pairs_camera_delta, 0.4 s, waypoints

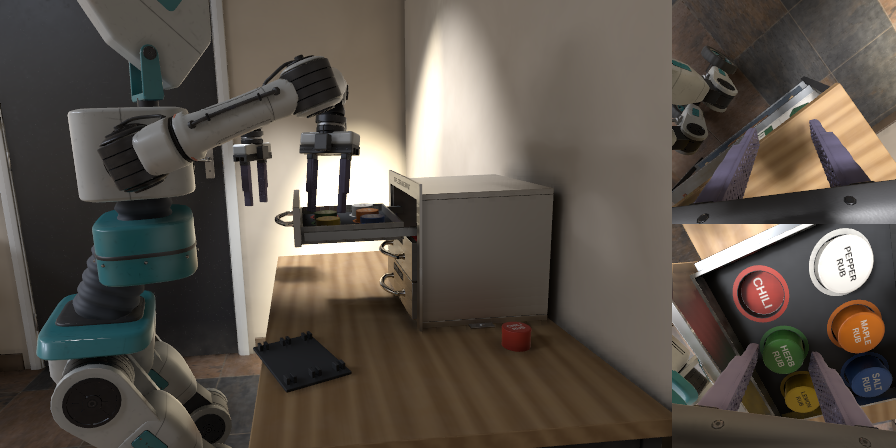R -21 -38 1097, -5 100 1, 91 5 -42, 64. L -237 -71 1450, 4 98 20, 43 -19 88, 64. Base. Camera 417, -4 -98 -20

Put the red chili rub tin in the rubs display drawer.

R: position x=+30 y=-24 z=-38 rotation rx=+2.6 ry=+2.0 rz=-1.0 grip=+5 | L: position x=+0 y=+0 z=+0 | base forward=+0 left=+0 turn_left=+0.0
